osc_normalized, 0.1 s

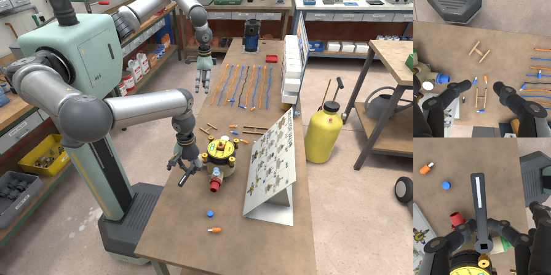R 490 -173 175, -2 0 -100, -97 24 2, 11, tips 0 -16 144, 23 78 145, 0 13 145, -23 82 144. L 454 302 292, 0 0 -100, -1 100 0, 33, tips 0 26 145, 23 -102 129, 0 -24 147, -23 -102 129. Base. Camera 723 -735 857, -20 73 -65, 97 23 -5

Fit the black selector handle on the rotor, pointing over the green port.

[0.032, 0.111, 0.046, 0.000, 0.000, -0.224, 0.99, 0.000, 0.000, 0.000, 0.000, 0.000, 0.000, 0.000, 0.000, 0.000, 0.000, 0.000, 0.000, 0.000, 0.003, -0.001, 0.000, 0.000, 0.000, 0.48, 0.000, 0.000, 0.000, 0.000, 0.000, 0.000, 0.000, 0.000, 0.000, 0.000, 0.000, 0.000, 0.000, 0.000, 0.000]
